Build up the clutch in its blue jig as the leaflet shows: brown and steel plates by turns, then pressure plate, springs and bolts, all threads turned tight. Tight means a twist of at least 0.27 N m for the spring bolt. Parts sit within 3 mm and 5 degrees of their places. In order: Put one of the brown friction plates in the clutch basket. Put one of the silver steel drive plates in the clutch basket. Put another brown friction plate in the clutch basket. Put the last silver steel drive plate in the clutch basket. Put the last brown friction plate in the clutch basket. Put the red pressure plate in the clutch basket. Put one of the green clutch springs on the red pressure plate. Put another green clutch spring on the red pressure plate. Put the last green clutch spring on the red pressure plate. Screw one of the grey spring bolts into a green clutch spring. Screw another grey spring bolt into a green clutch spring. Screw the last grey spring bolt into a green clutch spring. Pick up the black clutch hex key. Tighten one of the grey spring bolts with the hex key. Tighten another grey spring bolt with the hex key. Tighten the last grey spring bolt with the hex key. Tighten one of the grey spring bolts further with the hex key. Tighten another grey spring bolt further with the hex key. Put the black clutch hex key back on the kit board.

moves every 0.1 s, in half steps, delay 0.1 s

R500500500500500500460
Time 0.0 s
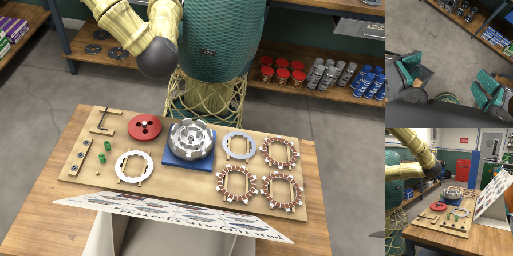C551 R378600450458590489481503598112e486623412

R500502498498496500460
R501506494496488503460e521480505
R502514488494474503470e544456512
R507522481490460503500e544458512
R506530475487450506500
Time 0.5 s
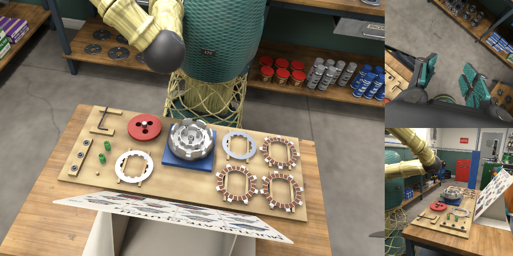C551 R378602448459589480467506594060e491618413

R504538471485442506500
R506538469485438506500e503468510
R506536471483438507500e497462510
R506538469483438507500e501434522
R506538471483438507500e505408534
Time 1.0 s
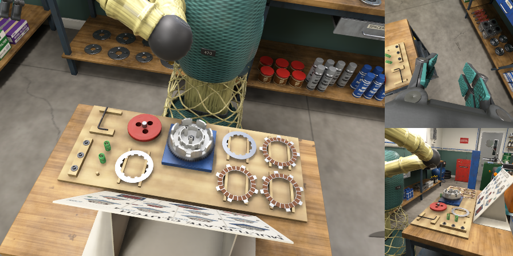C551 R379613440473581448423514562060e494610416

R508536473485438506500e501388546
R506536473485438506500e488376558
R504536471485438506500e473374567
R506538473484438504500e458380571
R508538473485438506500e443386577
